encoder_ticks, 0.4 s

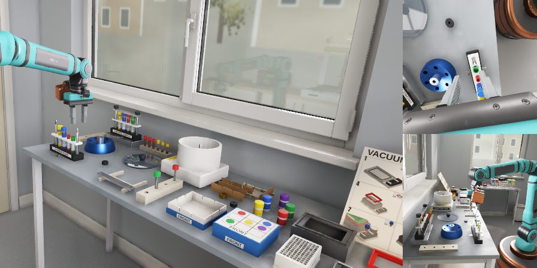R joints -10 0 100 0 79 -69, 653 101 171, 0 1 -100, -98 21 0, 39. Camera -383 -913 533, 89 38 -26, 41 -90 10
1939,2054,3189,2053,2946,1267,39

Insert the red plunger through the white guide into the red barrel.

2082,2041,3191,2047,2958,1125,42
